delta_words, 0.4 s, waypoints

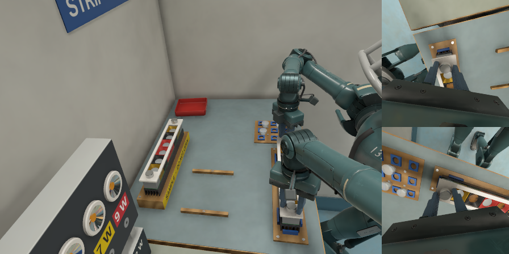R 257 618 794, 0 100 0, 32 0 -95, 33. L 191 617 497, 0 100 1, -79 -1 61, 33. Base. Camera 715, -7 56 83, 99 12 0

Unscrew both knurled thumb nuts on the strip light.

R up 1 cw 52 L right 1 cw 52 tipleft 1 B500500500
